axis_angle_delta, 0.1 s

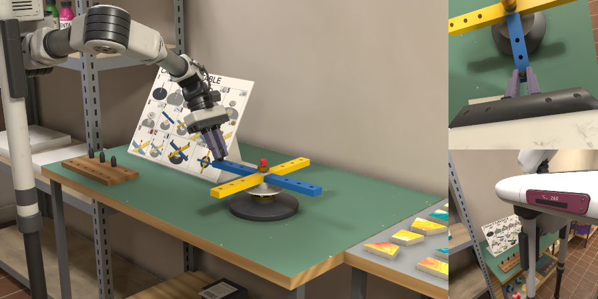R 565 -352 111, 2 -50 -87, -100 -4 0, 15. Base. Camera -508 -1526 603, 65 70 -29, 73 -68 -2

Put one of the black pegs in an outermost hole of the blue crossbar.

position: 0.0 0.0 0.0; rotation: 0.81 0.17 0.56 0.1; gripper: 2.9
base: 0.0 0.0 0.0
